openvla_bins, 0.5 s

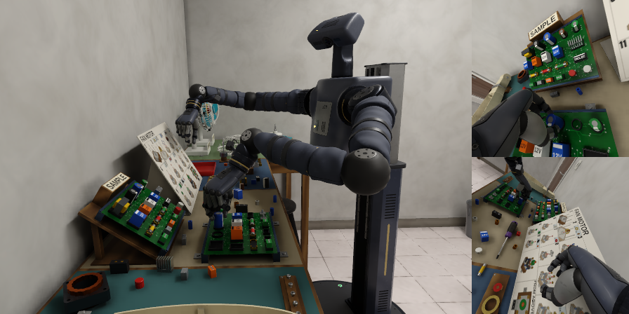R -181 -61 1287, 3 98 21, -36 21 -91, 16, tips 15 25 124, 15 68 125, 6 44 74, -10 40 66, -21 39 60. L -48 158 867, 2 97 23, 87 -13 47, 10, tips 15 -30 124, 15 -65 125, 6 -45 63, -10 -43 56, -22 -42 51. Base. Camera 401, -3 -98 -21

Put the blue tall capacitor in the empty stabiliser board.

128 128 128 128 128 128 43 128 128 128 128 128 128 128 128 128 128 128 128 128 128 128 127 129 128 125 128 128 0 127 130 129 128 126 129 128 128 128 128 128 128 128 128 128 128 128 128
